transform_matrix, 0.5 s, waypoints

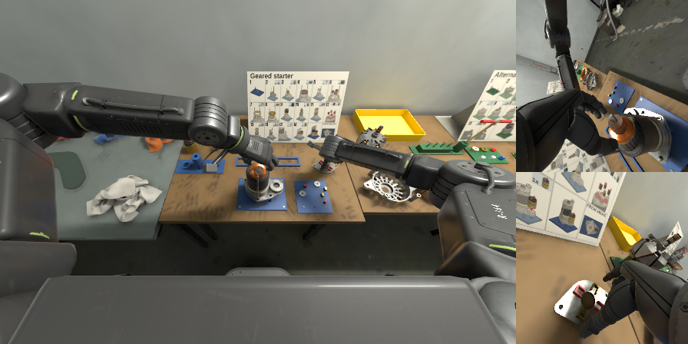R 567 -301 33, 0 0 -100, 67 -74 0, 54, tips 12 -6 105, 13 85 105, 6 36 62, -8 34 55, -18 33 50. L 411 -3 234, 34 0 -94, 17 98 6, 43, tips 12 -11 104, 20 -67 105, 6 -67 105, -8 -34 55, -18 -33 50. Base. Head 0 56. Camera 125 -1 623, 56 0 -83, 0 -100 0
right matrix: 0.738 0.674 0.000 0.567 0.674 -0.738 -0.002 -0.301 -0.001 0.002 -1.000 0.033; gripper: 0.054; thumb: 0.012 -0.006 0.105; index: 0.013 0.085 0.105; middle: 0.006 0.036 0.062; ring: -0.008 0.034 0.055; little: -0.018 0.033 0.050
left matrix: -0.925 0.167 0.342 0.411 0.178 0.984 0.000 -0.003 -0.337 0.061 -0.940 0.234; gripper: 0.043; thumb: 0.012 -0.011 0.104; index: 0.020 -0.067 0.105; middle: 0.006 -0.067 0.105; ring: -0.008 -0.034 0.055; little: -0.018 -0.033 0.050
base: 0.000 0.000 0.000
head: 0.000 0.978

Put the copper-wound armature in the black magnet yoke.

right matrix: 0.738 0.674 0.001 0.567 0.674 -0.738 -0.002 -0.301 -0.001 0.002 -1.000 0.033; little: -0.017 0.033 0.050
left matrix: -0.834 0.134 0.535 0.395 0.190 0.980 0.051 -0.006 -0.518 0.145 -0.843 0.225; thumb: 0.013 -0.011 0.104
head: 0.001 0.976
